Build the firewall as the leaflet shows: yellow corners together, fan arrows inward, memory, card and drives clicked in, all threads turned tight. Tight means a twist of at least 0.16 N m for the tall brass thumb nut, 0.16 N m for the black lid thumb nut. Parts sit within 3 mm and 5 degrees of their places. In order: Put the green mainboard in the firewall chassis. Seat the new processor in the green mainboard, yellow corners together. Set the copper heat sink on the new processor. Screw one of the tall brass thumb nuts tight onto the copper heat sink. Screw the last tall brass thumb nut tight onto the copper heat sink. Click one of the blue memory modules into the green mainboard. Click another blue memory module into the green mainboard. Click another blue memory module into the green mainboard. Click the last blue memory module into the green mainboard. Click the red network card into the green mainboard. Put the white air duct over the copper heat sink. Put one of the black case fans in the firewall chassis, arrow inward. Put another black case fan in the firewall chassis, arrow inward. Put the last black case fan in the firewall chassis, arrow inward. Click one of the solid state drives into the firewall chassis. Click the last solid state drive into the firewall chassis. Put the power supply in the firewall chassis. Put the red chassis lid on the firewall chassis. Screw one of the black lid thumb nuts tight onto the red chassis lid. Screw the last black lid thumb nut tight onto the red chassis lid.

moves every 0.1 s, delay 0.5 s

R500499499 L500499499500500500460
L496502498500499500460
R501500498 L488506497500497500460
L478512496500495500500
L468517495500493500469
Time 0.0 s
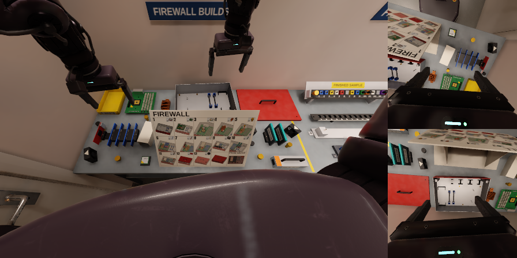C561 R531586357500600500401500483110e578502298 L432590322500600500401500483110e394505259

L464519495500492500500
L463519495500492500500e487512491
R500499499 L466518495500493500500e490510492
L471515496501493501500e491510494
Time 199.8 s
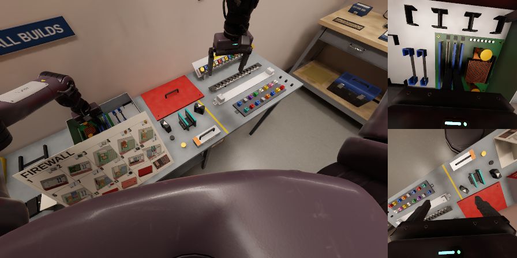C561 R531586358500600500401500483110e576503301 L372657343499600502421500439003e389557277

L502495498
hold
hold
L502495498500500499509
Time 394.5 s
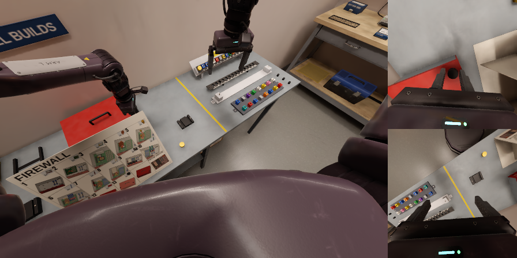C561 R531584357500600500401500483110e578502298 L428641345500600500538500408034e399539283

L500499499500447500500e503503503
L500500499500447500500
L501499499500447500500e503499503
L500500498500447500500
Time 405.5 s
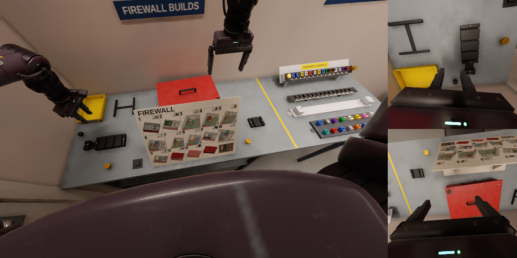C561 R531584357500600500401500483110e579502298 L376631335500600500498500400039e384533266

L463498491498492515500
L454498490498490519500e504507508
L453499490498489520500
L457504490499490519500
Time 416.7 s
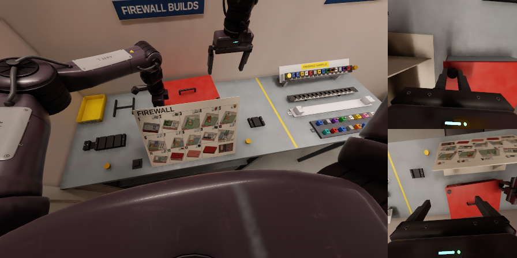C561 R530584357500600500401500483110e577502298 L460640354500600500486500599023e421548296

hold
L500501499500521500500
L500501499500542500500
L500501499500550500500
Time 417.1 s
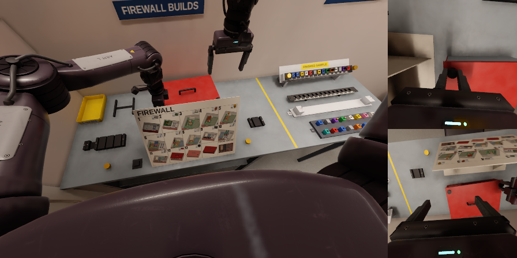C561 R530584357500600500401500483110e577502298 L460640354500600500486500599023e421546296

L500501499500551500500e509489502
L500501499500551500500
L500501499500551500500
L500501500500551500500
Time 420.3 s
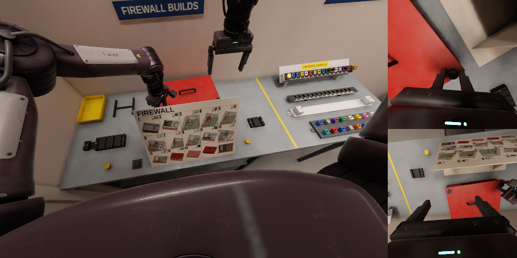C561 R530584357500600500401500483110e577502298 L460641354500600500450500413033e427534296

L499499498500450500500
L499499498501450500500
L500499498501450500500
L500500498500450500500
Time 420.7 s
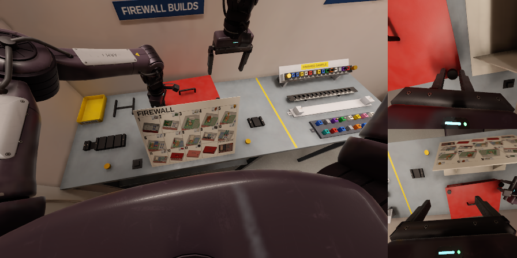C561 R530584357500600500401500483110e577502298 L460641354500600500508500400033e425538296

L499500499500449500500e503508502
Re496502503 L499500499500449500500
L500499499500450500500e505500501
L499500497500450500500
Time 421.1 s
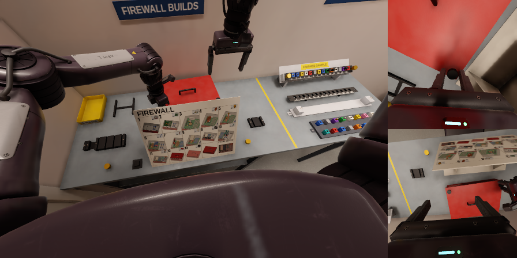C561 R530584357500600500401500483110e577502298 L460641354500600500575500434033e422544296

L500496499501450500500e505498501
Re496500503 L500500497500450500500e506499502
L500500499500450500500e505502502
L499500498500450500500e505503501
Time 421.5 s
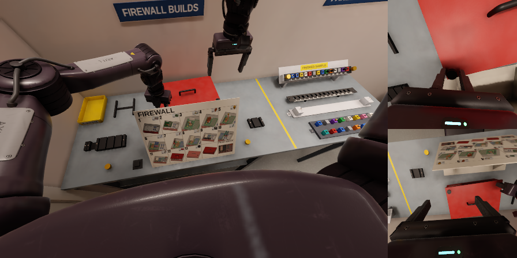C561 R530584357500600500401500483110e578502298 L460641354500600500600500505033e421546296

Re496499502 L499498499500449500500e505499501
L500500498500449500500e504502502
L500500498500450500500e504503501
L499498499500461500500
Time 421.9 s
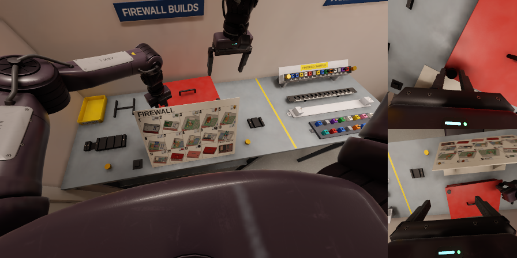C561 R530584357500600500401500483110e577502298 L460641354500600500569500572033e421546296

L499500498500481500500
hold
L500499498
L500499498500501500479
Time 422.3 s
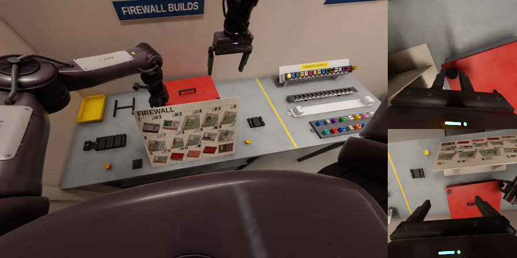C561 R530584357500600500401500483110e577502298 L460641354500600500500500600033e421546296

hold
hold
hold
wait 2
L499499499500511500500e505494502
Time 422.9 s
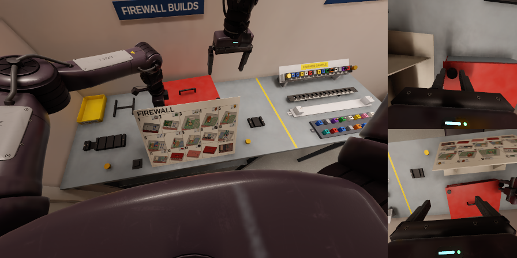C561 R530584357500600500401500483110e577502298 L460641354500600500483500599033e421547296

L499499499500531500500
L500499499500546500500
L500499499500551500500
L500499499500551500500
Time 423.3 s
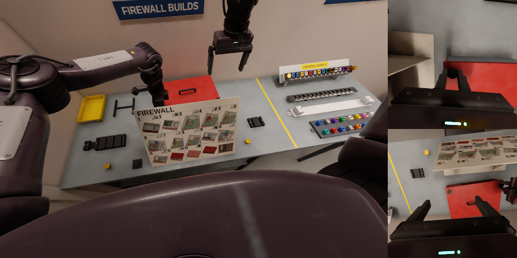C561 R530584357500600500401500483110e577502298 L460641354500600500484500599023e421547296

L500499500500550500500
L500499500500550500500e511486501
L500499500500550500500e509491501
L500499500500551500500e505499501
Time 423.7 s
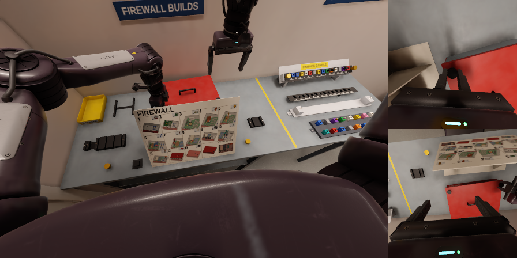C561 R530584357500600500401500483110e577502298 L460641354500600500533500594023e423542296

L500499500500551500500e503502501
L500499500500550500500e503502501
L500499500500550500500e504505502
L501499500500551500500
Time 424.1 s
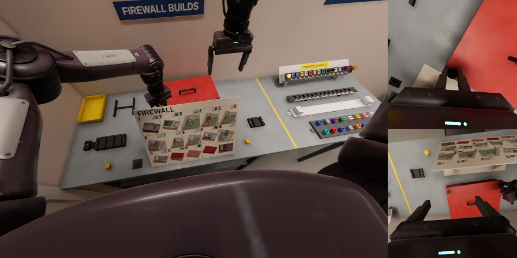C561 R530584357500600500401500483110e577502298 L460641354500600500589500545023e425537296

L501499500500550500500e507500502
L501499500500550500500e505504502
L501499500500550500500e502504501
L501499500500551500500e503502501
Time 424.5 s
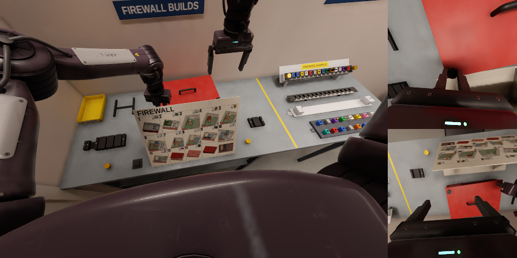C561 R530584357500600500401500483110e577501298 L460641354500600500596500471023e425537296

L501499500500551500500e505504502
L502499499500550500500
L502499499500550500500
L502499499500539500500
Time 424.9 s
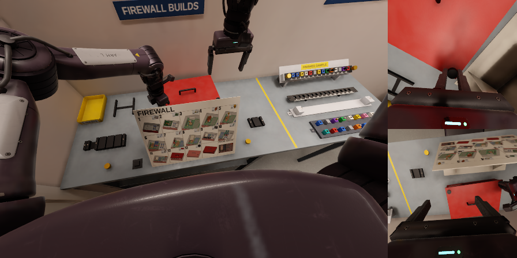C561 R530584357500600500401500483110e577502298 L460641354500600500549500413023e425536296

L502499499500519500500
hold
hold
L501499499500500500511
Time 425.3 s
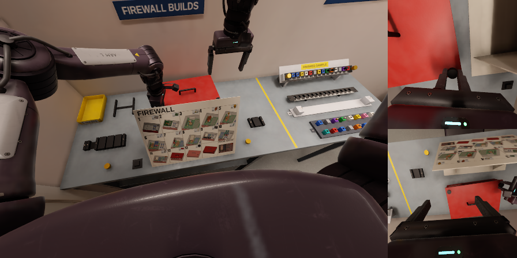C561 R530584357500600500401500483110e578502298 L460641354500600500475500403023e427534296

hold
hold
hold
hold
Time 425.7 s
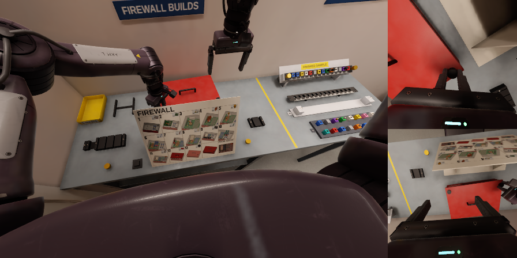C561 R530584357500600500401500483110e578502298 L460641354500600500450500413023e428533296

L500499498
L500499498500496500500
L499499498500478500500
L499500498500459500500
L499500498500451500500
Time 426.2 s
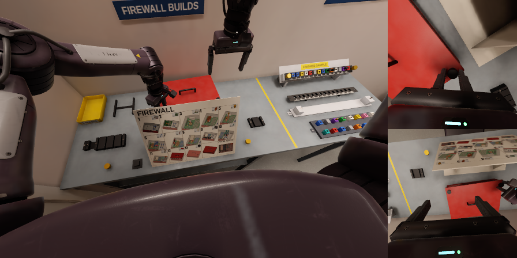C561 R530584357500600500401500483110e577502298 L460641354500600500450500414034e428533296

L500500498500450500500
L499499499500450500500
L499499499500450500500
L500499498501450500500
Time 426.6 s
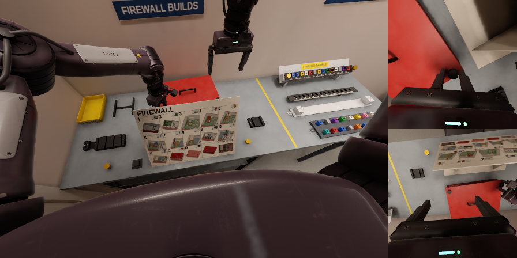C561 R530584357500600500401500483110e577502298 L460640354500600500471500404034e426535296

L500500498501450500500
L499499498500450500500
L499499498500450500500e502507501
L500500498500450500500
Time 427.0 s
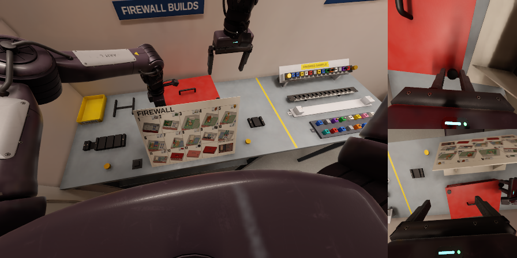C561 R530584357500600500401500483110e577502298 L460641354500600500545500411034e423541296

L500499499500450500500e505501501
L499500498500449500500e504500501
L500498499501449500500e503500500
Re496500502 L500499498500450500500e504501501
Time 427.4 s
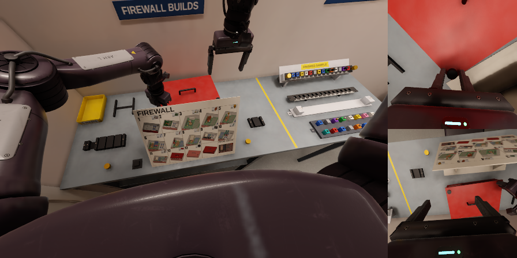C561 R530584357500600500401500483110e577501298 L460641354500600500594500467034e421546296

L500500498500450500500e504501502
Re496502502 L499499499500450500500e505501501
L499499499500450500500e504502501
L500499498500449500500e504501501
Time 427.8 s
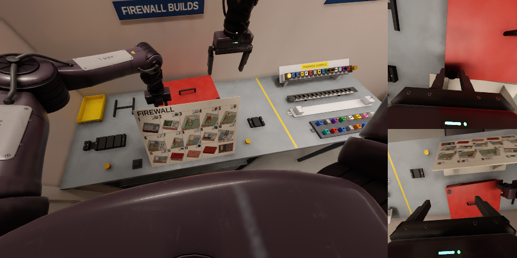C561 R530584357500600500401500483110e577501298 L460641354500600500591500542034e421546295

L500499498500453500500
L499499498500471500500
L499500498500490500500
hold
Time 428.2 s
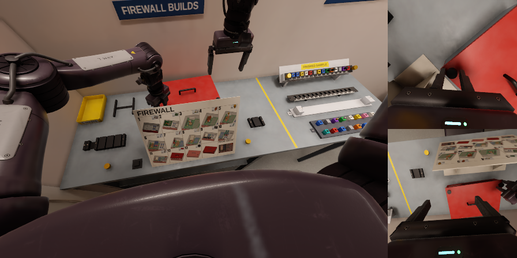C561 R530584357500600500401500483110e577501298 L460641354500600500537500593034e421546296

L500499499500500500479
hold
hold
hold
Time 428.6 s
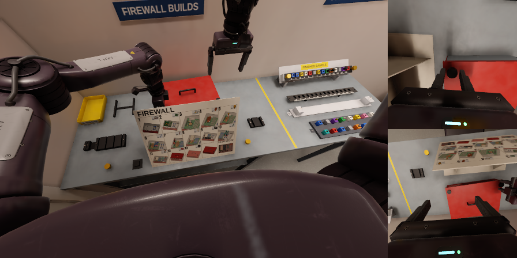C561 R530585357500600500401500483110e577502298 L460641354500600500483500599034e421548296

hold
hold
L499499499500504500500
L499499499501521500500
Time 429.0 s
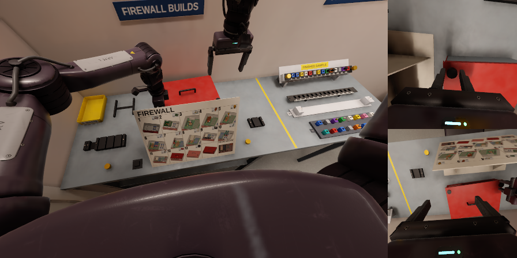C561 R530585357500600500401500483110e577502298 L460641354500600500483500599034e421548296

L499499499501540500500
L499499499500549500500
L499499499500551500500e510486502
L499499500500551500500
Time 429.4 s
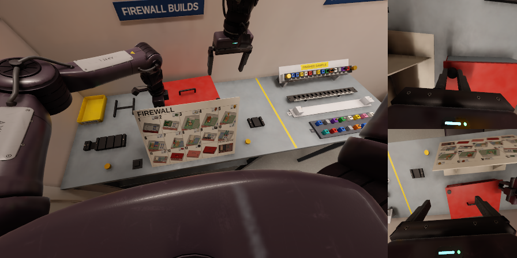C561 R530585357500600500401500483110e577502298 L460641354500600499484501599023e421548296

L499499500500551500500
L500499500500551500500
L500499500500551500500
L500499500500551500500e507495501
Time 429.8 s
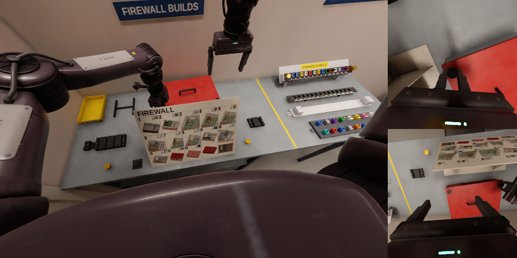C561 R530585357500600500401500483110e577502298 L460641354500600500542501591023e423543296

L500499500500551500500e504500501
L500499500500551500500e502503501
L500499500500551500500e505503502
L501499500500551500500e506502502
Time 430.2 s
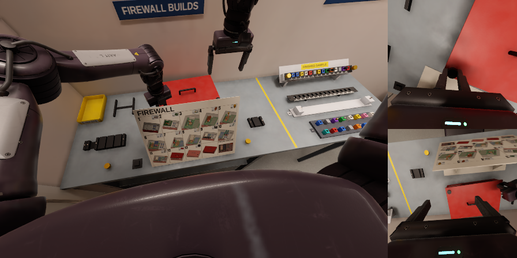C561 R530584357500600500401500483110e577501298 L460641354500600500593500537023e425537296

L501499500500551500500e506502502
L501499500500551500500e506502502
L501499500500551500500e506502502
L502499500500550500500e505504502
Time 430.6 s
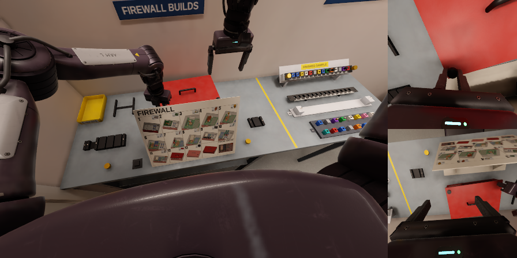C561 R530584357500600500401500483110e577501298 L460641354500600500592500462023e425536296

L502499500500551500500
L502499499500551500500
L502499499500548500500
L502499499500530500500
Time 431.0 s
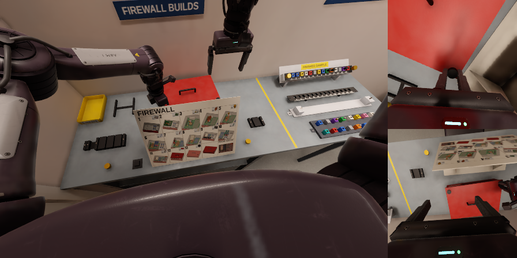C561 R530584357500600500401500483110e577502298 L460641354500600500540500408023e425536296

hold
hold
hold
L502499498500500500511
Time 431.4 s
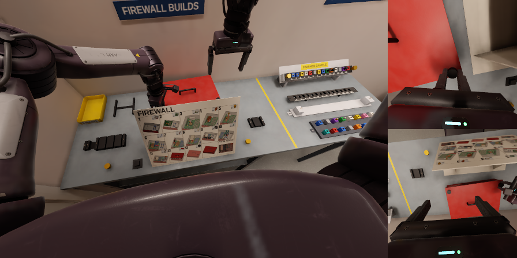C561 R530584357500600500401500483110e577502298 L460641354500600500467500406023e428533296

hold
hold
hold
hold
hold
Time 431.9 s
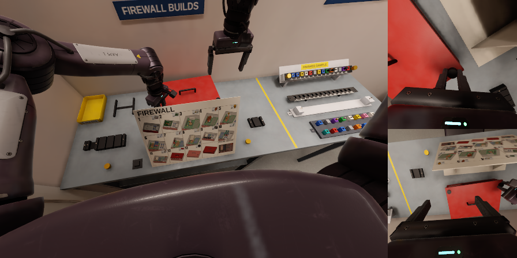C561 R530584357500600500401500483110e577501298 L460641354500600500451500413023e428532296

L499499499500489500500
L499499499500468500500
L499500498500454500500
L499500498500450500500
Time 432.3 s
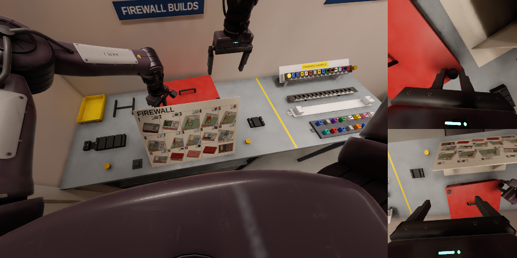C561 R530584357500600500401500483110e577501298 L460641354500600500450500413034e428532296

L499499498500450500500
L499499498500450500500
L500500499500450500500
L500500499501450500500
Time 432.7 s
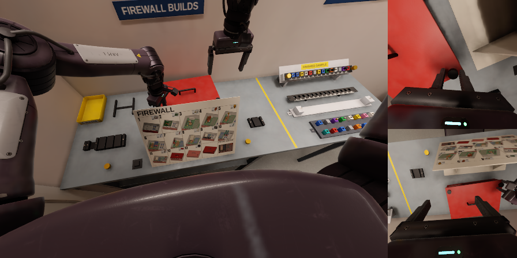C561 R530584357500600500401500483110e577501298 L460641354500600500480500402034e426535296

L499499498501450500500
L499499498500450500500
Re496501502 L499499498500450500500e503508501
L500500498500450500500
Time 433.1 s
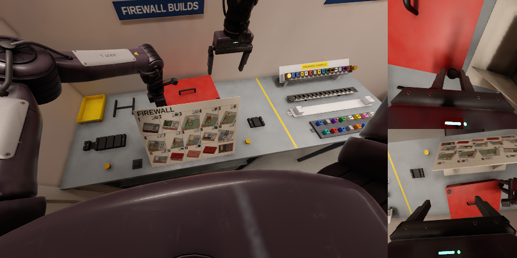C561 R530584357500600500401500483110e577501298 L460641354500600500553500415034e423541296

L500499499500450500500e504501502
L500499498500449500500e504498502
L500499499500449500500e505501501
L499499499500450500500e504502501
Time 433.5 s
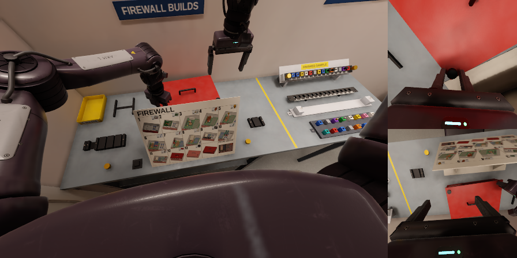C561 R530584357500600500401500483110e577501298 L460641354500600500597500476034e421546296

L499499498500450500500e504501500
Re497501503 L500499498500450501500e504502501
L500499498500450501500e505504502
L500500498500450500500e504502501
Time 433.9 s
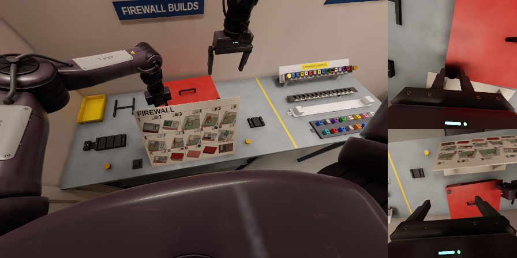C561 R530584357500600500401500483110e577501298 L460641354500600500587500550034e421546296

L499500498500461500500
L499499499501481500500
hold
hold
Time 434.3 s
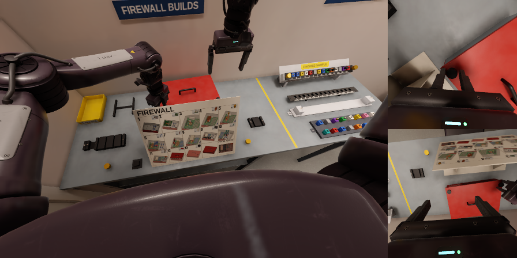C561 R530584357500600500401500483110e577501298 L460640354500600500528500596034e422546296

L500499498500500500479
hold
hold
hold
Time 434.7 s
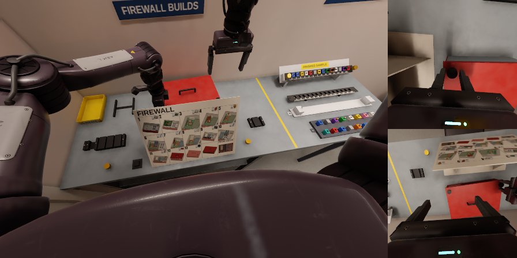C561 R530584357500600500401500483110e577501298 L460641354500600500483500599034e421547295

hold
hold
L499500499500512500500
L499500499500532500500
L499500499500546500500e509488502
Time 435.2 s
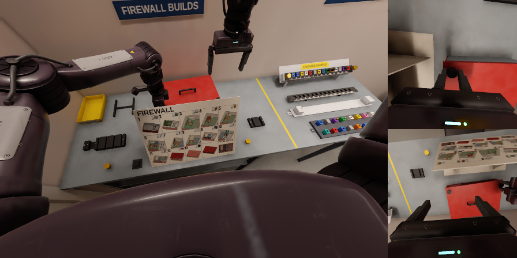C561 R530584357500600500401500483110e577501298 L460641354500600500483500599024e421547296

L499500499500550500500
L499500499500550500500
L499500500500550500500
L499500500500551500500
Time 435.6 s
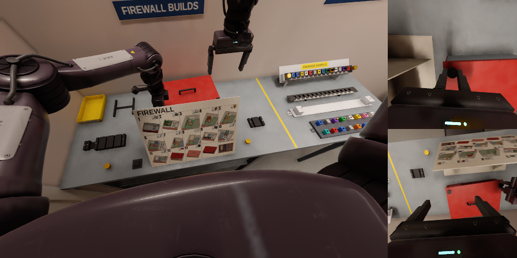C561 R530584357500600500401500483110e577501298 L460641354500600500505500600023e421546296

L499499500500551500500
L500499500500550500500
L500499500500550500500e507500502
L500499501500551500500e505505502
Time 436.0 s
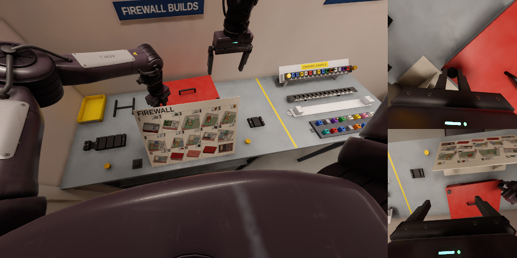C561 R530584357500600500401500483110e577502298 L460641354500600500573500569023e423540296

L500499501500551500500e506503502
L501499501500551500500e503503501
L501499500500550500500e502503501
L501499500500550500500
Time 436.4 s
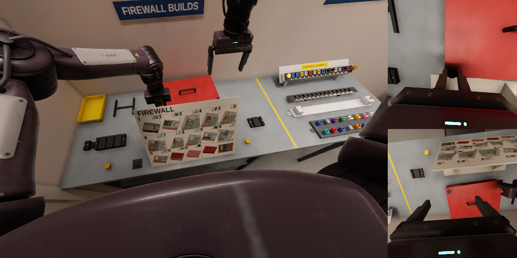C561 R530584357500600500401500483110e577502298 L460641354500600500600500499023e425536296

L501499500500551500500e504500501
L502499500500551500500e502505501
L502499500500551500500e502504501
L502499499500551500500e504500501
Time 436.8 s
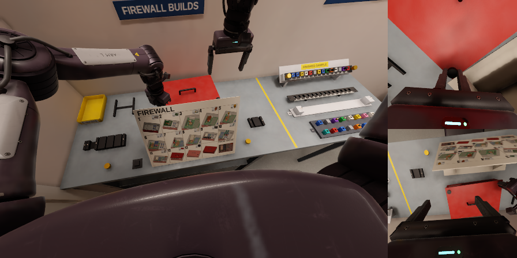C561 R530584357500600500401500483110e577501298 L460641354500600500572500430023e425537296

L502499499500550500500
L502499499500539500500
L502499499500519500500
hold
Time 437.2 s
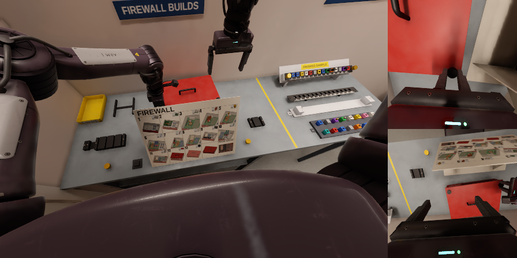C561 R530584357500600500401500483110e577501298 L460641354499600500503500400023e426536296

hold
L502499498500500500511
hold
hold
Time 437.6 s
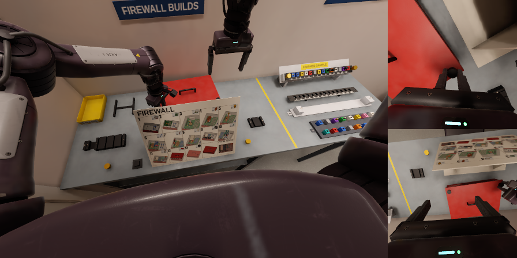C561 R530584357500600500401500483110e577501298 L459641354499600500451500413023e427534296

hold
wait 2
L500499499500496500500
L499500499500479500500
L499500499500460500500
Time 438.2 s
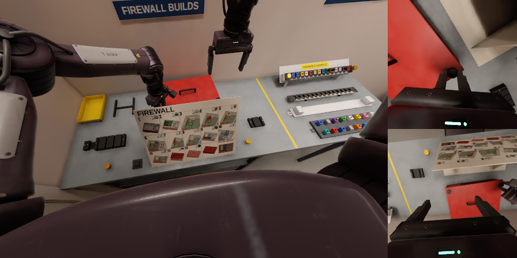C561 R530584357500600500401500483110e577501298 L460641354500600500450500413033e427533296

L499499498500451500500
L499499498500450500500
L499500498501450500500
L500499498501449500500
